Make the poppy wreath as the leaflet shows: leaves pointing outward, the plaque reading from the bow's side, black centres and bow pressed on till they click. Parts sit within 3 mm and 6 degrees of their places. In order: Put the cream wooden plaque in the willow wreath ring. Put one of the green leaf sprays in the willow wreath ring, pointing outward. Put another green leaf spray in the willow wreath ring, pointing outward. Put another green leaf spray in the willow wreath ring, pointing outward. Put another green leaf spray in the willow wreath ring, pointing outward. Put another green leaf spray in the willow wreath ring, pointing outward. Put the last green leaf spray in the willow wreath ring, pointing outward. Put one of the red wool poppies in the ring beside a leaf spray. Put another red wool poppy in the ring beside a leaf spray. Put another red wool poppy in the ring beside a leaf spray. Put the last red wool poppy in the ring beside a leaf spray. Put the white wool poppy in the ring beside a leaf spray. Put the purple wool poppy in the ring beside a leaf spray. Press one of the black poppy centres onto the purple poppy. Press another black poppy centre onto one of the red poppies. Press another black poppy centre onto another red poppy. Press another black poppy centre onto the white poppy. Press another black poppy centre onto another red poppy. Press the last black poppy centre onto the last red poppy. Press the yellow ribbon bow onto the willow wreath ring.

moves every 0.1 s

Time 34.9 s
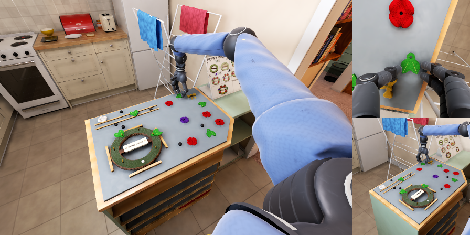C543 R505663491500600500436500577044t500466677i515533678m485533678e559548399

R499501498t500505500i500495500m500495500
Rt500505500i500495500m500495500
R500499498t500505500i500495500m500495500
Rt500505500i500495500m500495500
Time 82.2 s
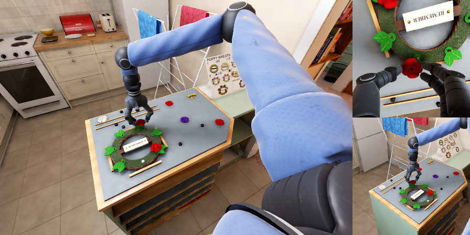C542 R449651403500600500403500478045t500466676i515534678m485534678e551530397

R499499497
R499499495
R498499494
R498499494
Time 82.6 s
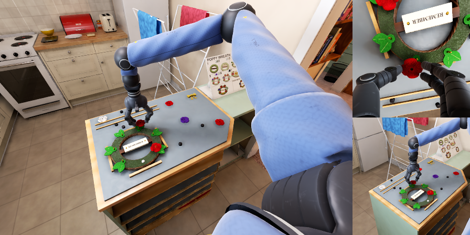C542 R449651402500600500403500478045t500466676i515534678m485534678e551530397

R497499494
R497499494
R497499493
R498499493500499500500
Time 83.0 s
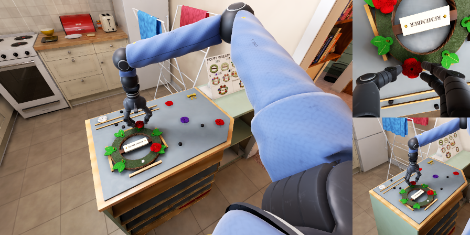C542 R448651400500600500403500478045t500466676i515534678m485534678e550530397

R498500493
R498500493
R497500494
R497500494
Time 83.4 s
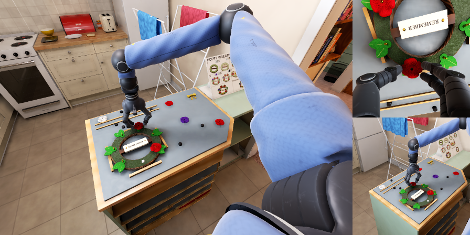C542 R447652398500600500403500477045t500466676i515534678m485534678e549531397

R498501495
R499503496500499500500
R500504498
R500504499
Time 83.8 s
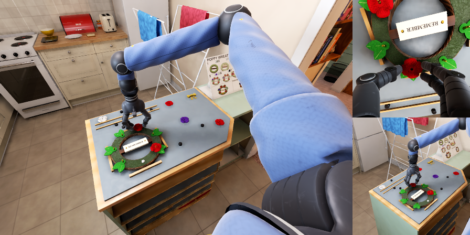C542 R447654397500600500403500476045t500466676i515534678m485534678e549532398

R500504499e497502500
R500504499
R500504499
R500505499
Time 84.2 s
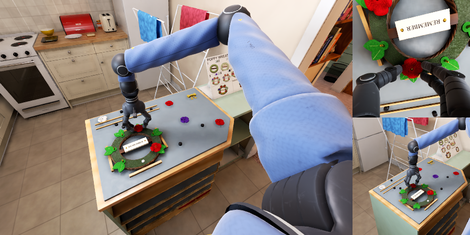C542 R447656397500600500403500476045t500466676i515534678m485534678e548532398

R500504499
hold
hold
Rt500508498i500494499m500493499
Rt500503500i500498500m500498500
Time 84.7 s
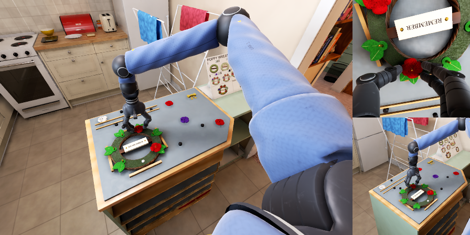C542 R447657397500600500403500476045t500466676i515534678m485534678e548533398

R500498499t500499500i500501500m500501500
R499496499t500498500i500502500m500502500
R499492498t500497500i500503500m500503500
R501489500t500496500i500504500m500504500
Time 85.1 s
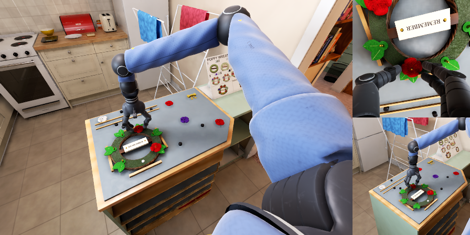C542 R447655397500600500403500476050t500464676i515536678m485537678e548532398

R506487509t500491500i500507500m500507500
R512487520500499500500
R520490533500498500500i500505500e517496499
R527495544500498499500e520498499
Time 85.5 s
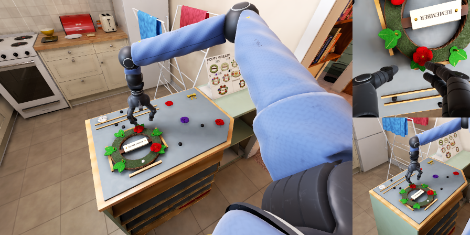C542 R453651409500600500403500474064t500456676i515543678m485543678e554530397

R529498549500498500500e519501499
R529499548501498500500e517503499
R529499548501497500500e514502499
R530500548501497500500e512502499
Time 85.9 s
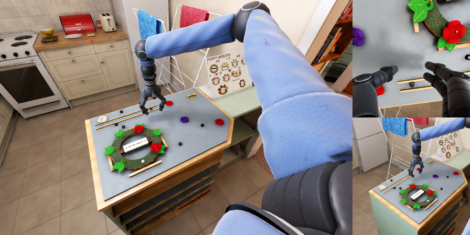C543 R464651428500600499404500471065t500456676i515543678m485543678e562529396

R530501548501498499500
R529502547501498499500
R529503548501498500500
R529505547501498500500e499506501
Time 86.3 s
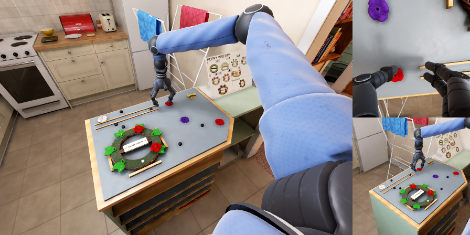C543 R479653453500600498406500467065t500456676i515543678m485543678e565531396

R525507539501498499500
R518508530502498499500
R510507518
R505505509
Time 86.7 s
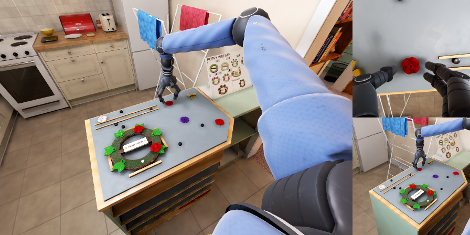C543 R486657465500600499406500465065t500455676i515543678m485543678e563533397

R502502502
hold
hold
hold
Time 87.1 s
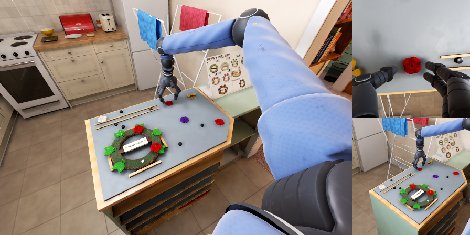C543 R486658465501600500406501465065t500455676i515543678m485543678e563534397

R499504499t500505500i500495500m500495500
R500510498
R500512498t500505500m500495500
R499509498t500505500i500495500m500495500
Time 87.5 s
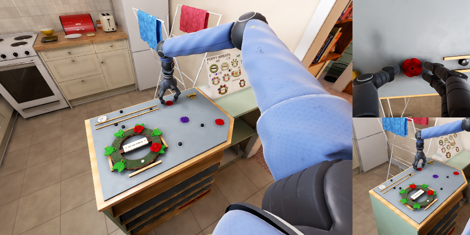C543 R486662465501600500406501465056t500460676i515539678m485539678e563536397

R499505498t500505500i500495500m500495500
Rt500505500i500495500m500495500
R500499499t500505500i500495500m500495500
Rt500501500i500495500m500499500
Rt500501500i500499500
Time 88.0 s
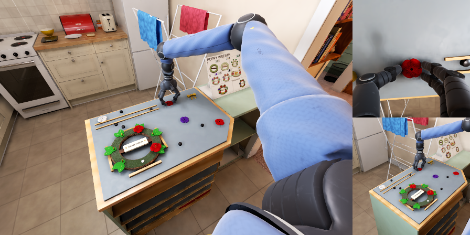C543 R486663465501600500406501465047t500465677i515534678m485535678e563537398

Rt500505499i500497499m500496499
R500498499t500510497i500494498m500493498
R500493499t500512497i500492498m500491498
R498486497
R490480488500497500500m500491498
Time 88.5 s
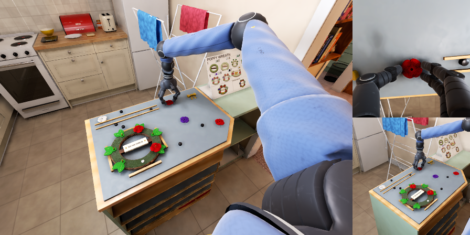C543 R486661465501600500406501465044t500466676i515533678m485534678e563536397

R480478477500494500500i500492498e493487499
R470481466500492500500e490487499
R463485459500489500500e486491500
R461489456500488500500e484492500
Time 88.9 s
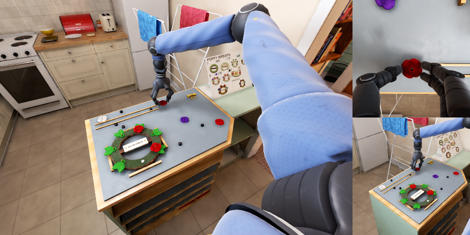C543 R474654452501600501412501453044t500466676i515533678m485534678e561530397

R460491456499488500500
R460492455499488500500
R460493455499488500500
R460495455499489500500e474497500
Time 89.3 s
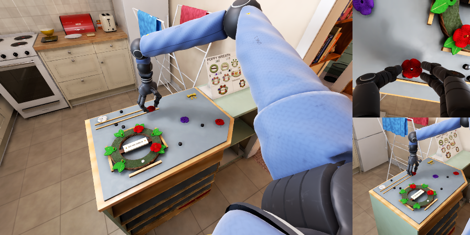C543 R457651432501600500422501438044t500466676i515533677m485534678e553527396

R459496454499489500500e471495499
R460496455500488500500
R460497455500488500500
R460499455499489500500e467501498
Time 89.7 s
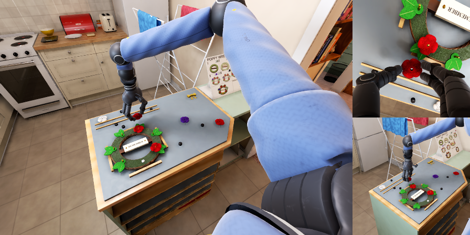C542 R440650412501600501434501425044t500466676i515533677m485534678e539524396

R461499456499489500500e465500497
R466499462499490500500e470502497
R473500469500493501500e476502497
R483501479500496501500
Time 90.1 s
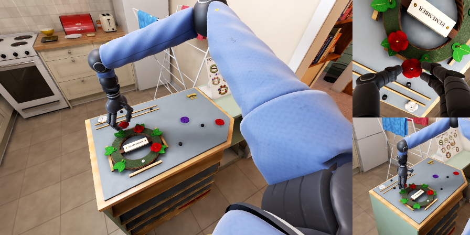C542 R425650396501600500445501416044t500466676i515533677m485534678e526524394

R490500489
R495499495499499500500
hold
hold
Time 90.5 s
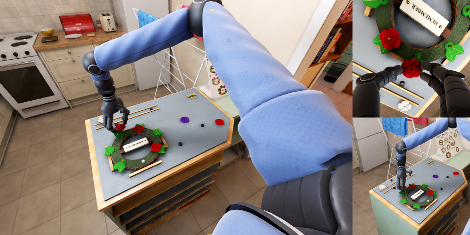C542 R423651393501600500447500415044t500466676i515533677m485534678e523524393

R500499498
hold
hold
R500499498
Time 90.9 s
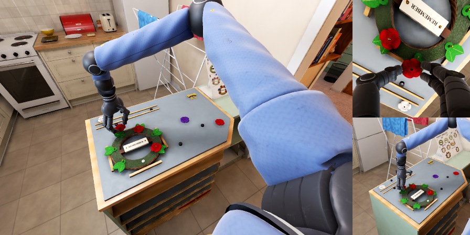C542 R423651393501600500447500415044t500466676i515533677m485534678e523524393

R501499496
R502499494
R502499494
R502499494501499500500
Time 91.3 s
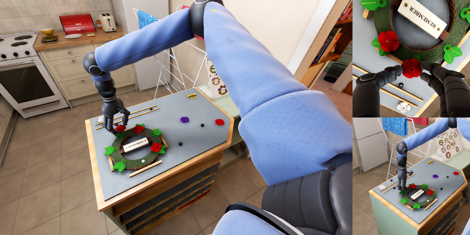C542 R424651391501600500447500415044t500466676i515533677m485534678e524524394

R502499493
R502499493
R502500494
R502500494
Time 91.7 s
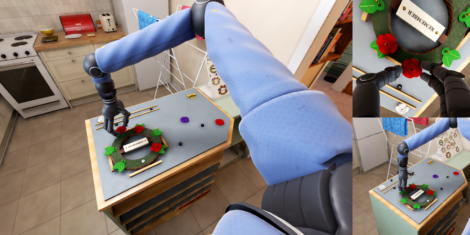C542 R425651389501600500448501415044t500466676i515533677m485534678e525524394

R502500493
R502499493
R502499494500499500500
R502500494
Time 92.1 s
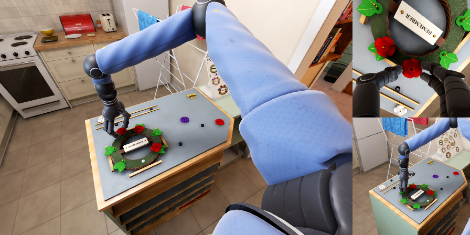C542 R426652387501600500449501414044t500466676i515533677m485534678e526524394

R502501494
R501502495
R500503497
R500504498
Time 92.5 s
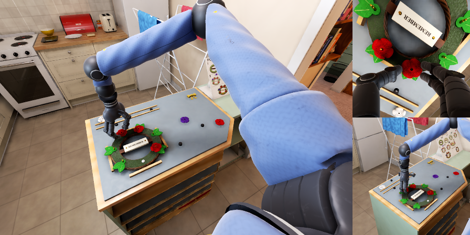C542 R426653385501600500449501414044t500466676i515533677m485534678e526525394

R500505499
R500505499
R500504498
R500504498
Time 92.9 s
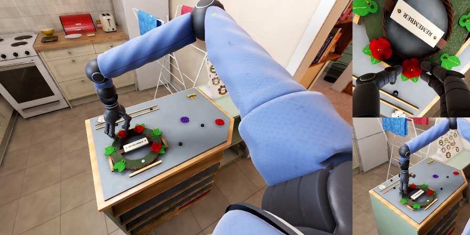C542 R426656385501600500449500414044t500466676i515533677m485534678e525527394

R499504499e497503500
R499503499e498502500
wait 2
Rt500506498i500496499m500495499
R500498499t500501500i500499500m500499500
Rt500499500i500501500m500501500
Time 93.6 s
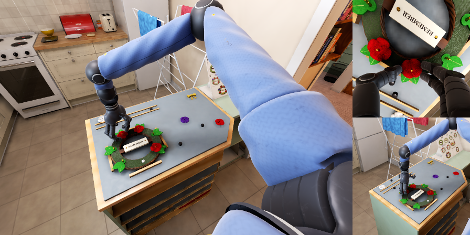C542 R426657385501600500449501414045t500466676i515533677m485534678e525527394

R500496499t500497500i500503500m500503500
R499492498t500496500i500504500m500504500
R502487499t500492500i500508500m500507500
R513484501500498500500t500492500i500508500m500507500
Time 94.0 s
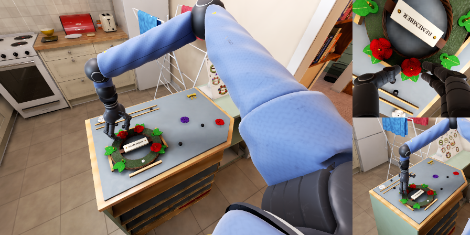C542 R426655385501600500449501414052t500462676i515536678m485537678e526525394

R527483505500495500500
R544487509500492500500e543489502
R556492512500490500500e553490501
R561496513499489500500e559496500
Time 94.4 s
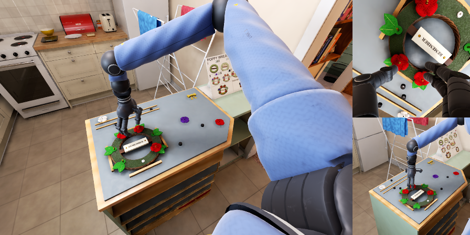C542 R445649390500600501459501409065t500455676i515543678m485543678e545520395

R562498513499489499500e559499498
R561498513500489499500e559501496
R560498513500489499500e558501493
R561500513500490499500e557501490
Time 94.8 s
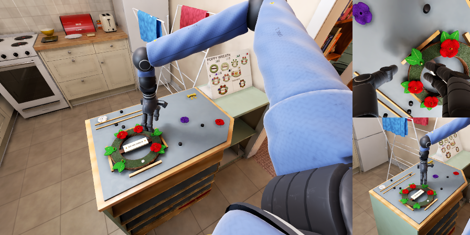C542 R468649395500600500473500404065t500455676i515543678m485543678e571520393

R561500513500490499500e558504488
R561500512500489499500e557507486
R562501513500489499500e556507483
R561502513500490499500e556507480
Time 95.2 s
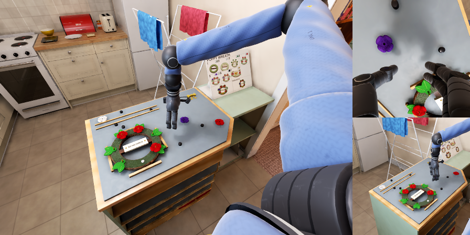C542 R499650403500600499492499400065t500455676i515543678m485543678e598522387

R560501513501490499500e554509478
R561502513501489499500e553512476
R561503513500489499500e550514475
R561504513500490499500e547516474
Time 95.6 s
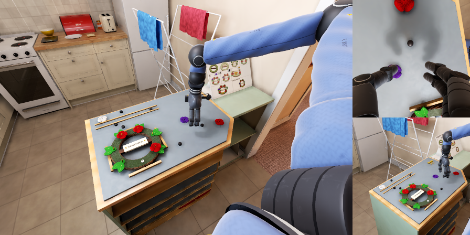C542 R526651410500600500508500400065t500455676i515543678m485543678e622526376

R561504513501490499500e544517473
R561505512501490499500
R559506513501490499500e538528473
R551508511500492499500e531528477
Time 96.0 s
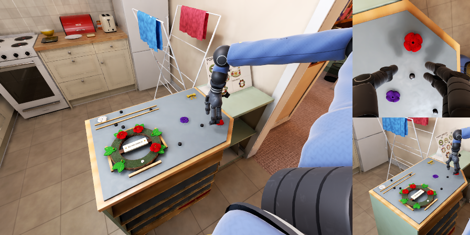C542 R549654416499600500522500402065t500455676i515543678m485543678e642536363

R540507508500494499500e522519482
R525505505
R513504503501499498500
hold
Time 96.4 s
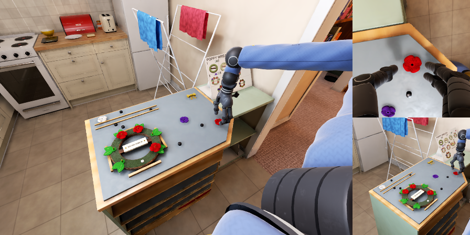C542 R565657420500600500530500405065t500455676i515543678m485543678e648541358

hold
hold
R500505499t500504500i500496500m500496500
R499511499t500505500m500495500
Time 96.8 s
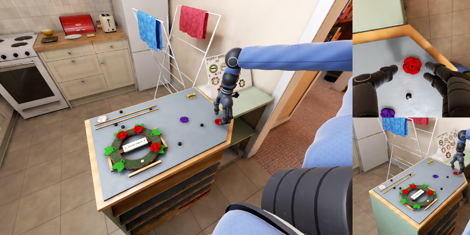C542 R565658420501600500530500405065t500455676i515543678m485543678e648541358

R499511499i500495500
R500509499t500505500i500496500m500495500
R500505499t500505500i500496500m500495500e501508500
Rt500505500i500496500m500495500e503509498
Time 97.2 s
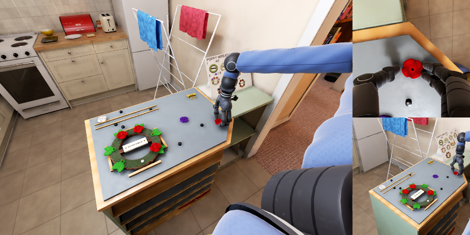C542 R565663420501600500530499405054t500461676i515538678m485538678e647543359

Rt500505500i500496500m500495500
Rt500505500i500496500m500495500
Rt500499500i500501500
Rt500499500i500501500m500495500
R499500499t500503500i500499500m500498500
Rt500508498i500495499m500495499
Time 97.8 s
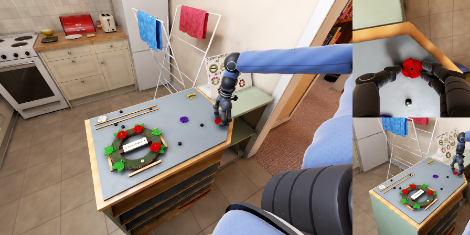C542 R565663420501600499530499405047t500465677i515536678m485535678e647544359

R499499499t500512497i500492498m500492498
R499493498t500511497i500491498m500490498
R497486497501499500500
R486481490501496500500
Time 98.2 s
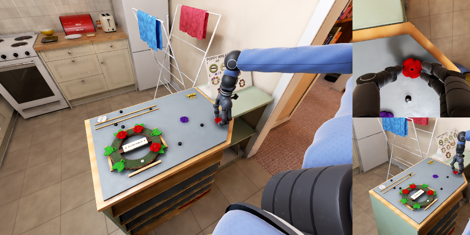C542 R564660419501600500531500405044t500467676i515534677m485533678e648543358

R471481481500492500500
R457484472500488500500
R448487467500485500500e478486519
R446490466499485500500e472484523
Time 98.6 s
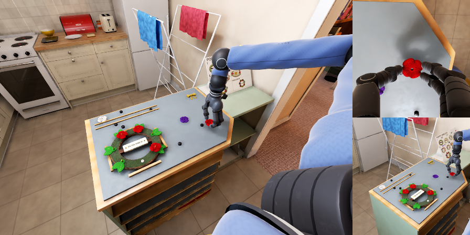C542 R545654407501600501549500413044t500467676i515534677m485533678e641539364

R445491465499485500500e468485525
R445493464499484501500e464486525
R445494464499484501500e462486525
R445495464499484500500e456488527
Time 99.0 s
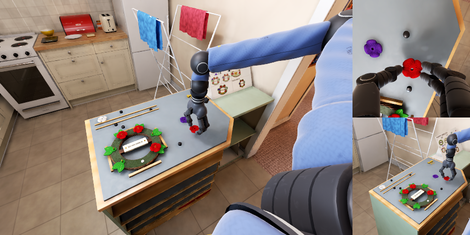C542 R522652391501600501568500427044t500467676i515534677m485533678e624532376

R444495464499484501500e451489526
R444496464499484501500e450489524
R445496464499485501500e446489522
R445497464499485501500e442491521
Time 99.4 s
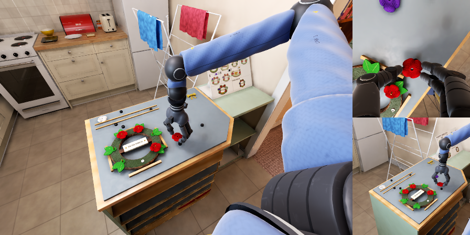C542 R501650377501600500582499443044t500467676i515534677m485533678e600525387

R445497464500484501500e439493519
R444497464500484501500e437495516
R445498464499485501500e436496512
R445498465499485500500e435497510
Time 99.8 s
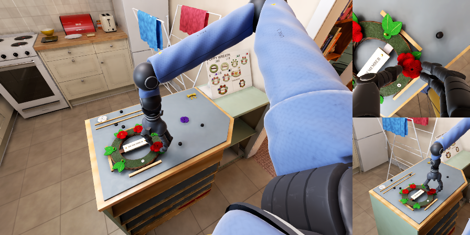C542 R474650360501600500594499467044t500467676i515534677m485533678e569521394

R445499465499485500500e433497506
R445499464499485501500
R447499465500486501500
R454500470500488501500e446503497
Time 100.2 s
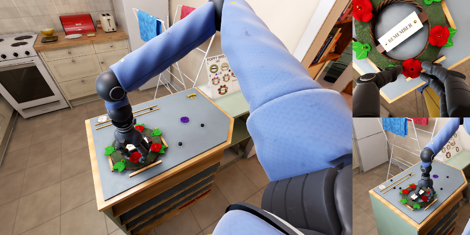C542 R451650344501600500599499488044t500467676i515534677m485533678e538520395

R463501475500491501500e458501496
R476500484500494501500
R487500491
R495500496
